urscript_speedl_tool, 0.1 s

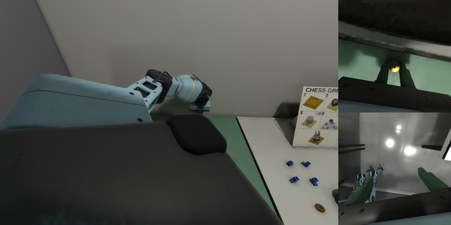R 456 189 -459, 0 100 0, 34 0 -94, 110. L 174 602 682, 1 98 20, 100 0 -7, 24. Base. Head 70 40. Camera 622, 0 64 76, 100 0 0

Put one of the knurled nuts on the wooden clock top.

speedl(in_tool([0.000, 0.000, 0.000, 0.00, 0.00, 0.00]), a=5) # right
rq_move(0) # right
speedl(in_tool([-0.011, -0.134, -0.114, 0.00, 0.00, 0.00]), a=5) # left
rq_move(255) # left
set_base([0.000, 0.000, 0.00])
set_head([0.00, 0.00])
